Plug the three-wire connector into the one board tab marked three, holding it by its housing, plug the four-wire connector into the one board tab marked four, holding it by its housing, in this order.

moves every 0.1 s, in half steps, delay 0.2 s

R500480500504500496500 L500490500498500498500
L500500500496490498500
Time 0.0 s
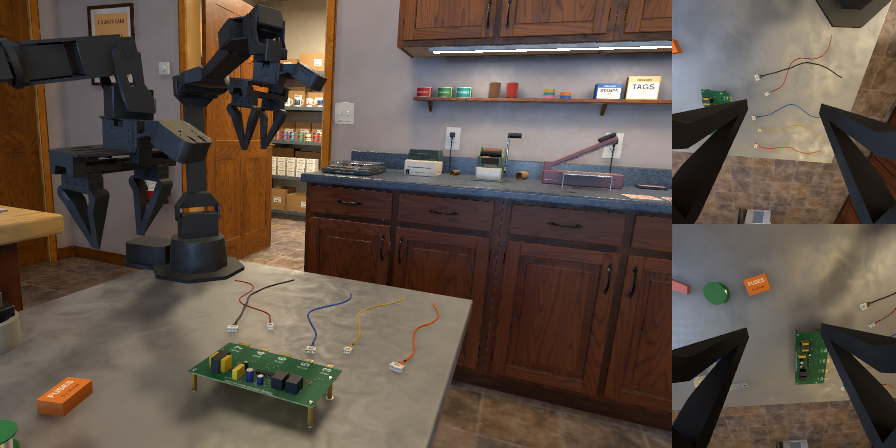C511 R437536381499600499529502596066 L464508449499600501530499595066

L502516496494474500495
L504532494492460503500
L506540494490454505497
L506540494490452503500
L506538494490452503500
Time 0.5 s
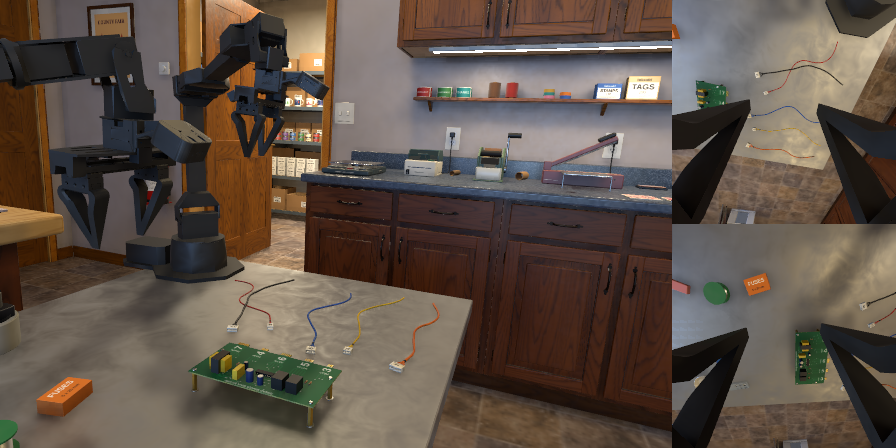C511 R437536381499600499529502596066 L464512448498600500516501599059

L503538492490452503500
L505544490492454505495
L507546489492454505500
L507546489492452505500
L507546487492452505500
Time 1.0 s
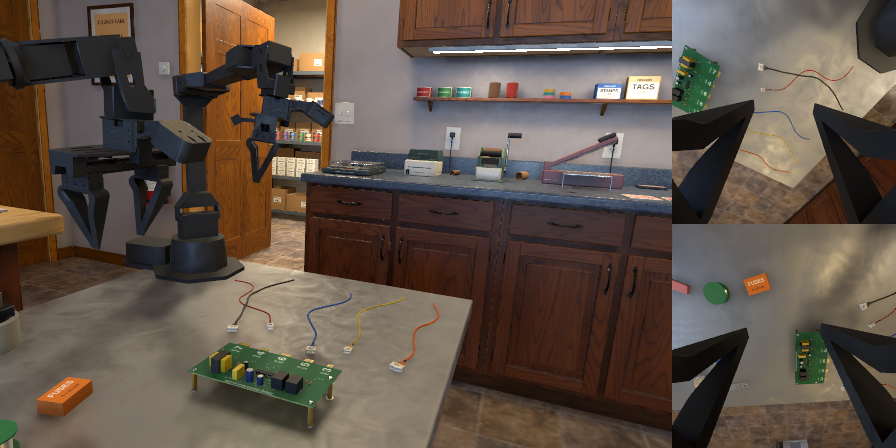C511 R437536381499600499529502596066 L466523446495600495481504598054

L507546487492452505496
L507546487492452505500
L509548487494452504497
L509548487494452504500
L509550485494452504500
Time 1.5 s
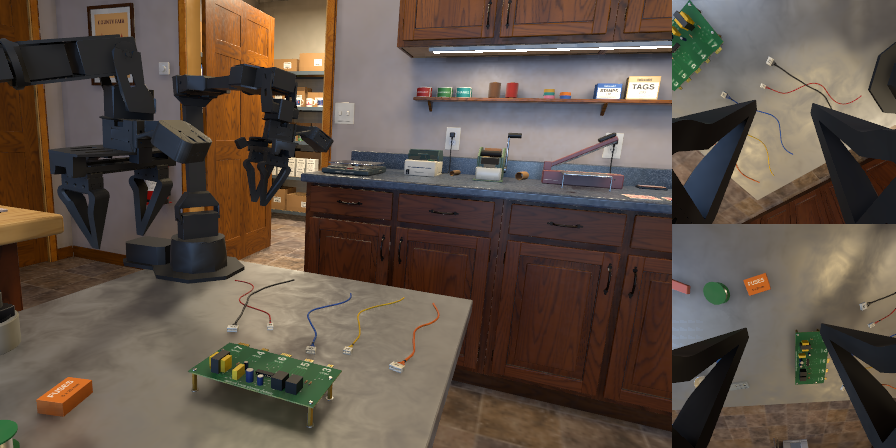C511 R437536381499600499529502596066 L467533443494599489449506586047

L509548487492452505500
L509548487492452505495
L509548487492452505500
L509550487492452505500
L509550485494452504500
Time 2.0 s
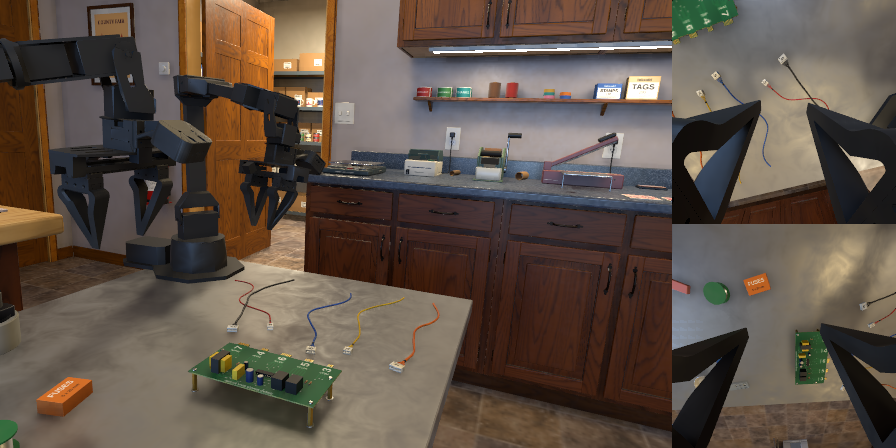C511 R437536381499600499529502596066 L469543441495599484423507563042

L511548487494452504496
L509548485494454504500
L507548483492454505497
L505548484492454505500
L505546484492454505500
